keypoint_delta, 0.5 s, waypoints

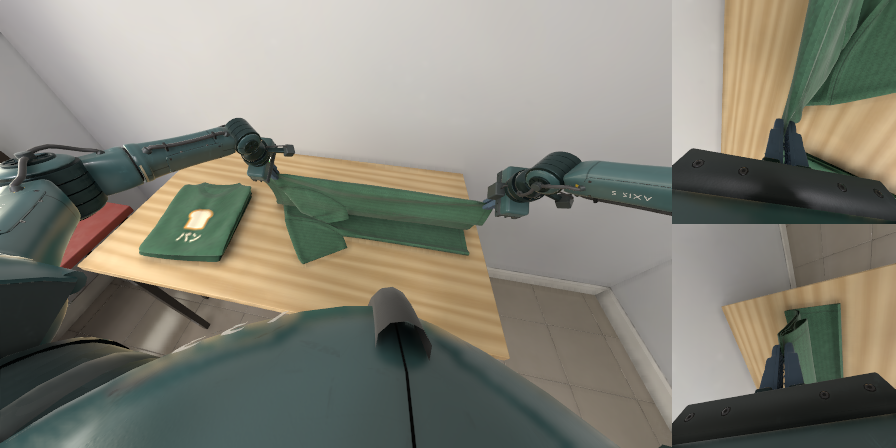R 421 437 439, 10 87 49, -17 50 -85, 4. L -192 439 572, 8 87 49, -17 49 -85, 4. Base. Head 12 50. Camera 627, 0 77 64, 100 0 0

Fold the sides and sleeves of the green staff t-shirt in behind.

R493532466501497503502493511 L493533466501494513499497504 E499499
